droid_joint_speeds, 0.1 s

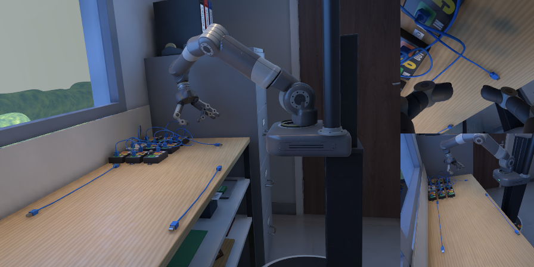R joints -14 48 -58 84 -107 -108 -53, 562 -180 117, -24 19 -95, -77 -63 7, 38, tips 0 -32 158, 30 125 157, 0 30 160, -30 125 157. Torso joints 708. Base. Camera -11 1330 378, 33 -92 -19, -94 -32 -9

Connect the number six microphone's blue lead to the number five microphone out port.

[-0.39, -0.24, -0.07, 0.64, -0.79, 0.62, -1.81, 0.75, 0.000, 0.000, 0.000, 0.000, 0.000, 0.000, 0.000, 0.000, 0.000, 0.000, 0.000, 0.000, 0.004, 0.000, 0.000, 0.00]
